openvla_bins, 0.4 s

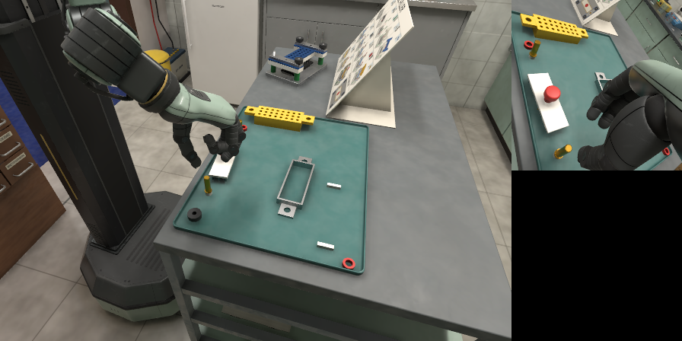R -88 -30 587, -1 73 68, 88 -32 36, 36, tips 19 29 149, 31 84 150, 8 84 150, -13 48 80. Camera 1370, 1 -74 -68

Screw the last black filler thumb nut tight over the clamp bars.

108 167 104 128 117 119 79 128 128 128 128 128 128 128 128 128 128 128 128
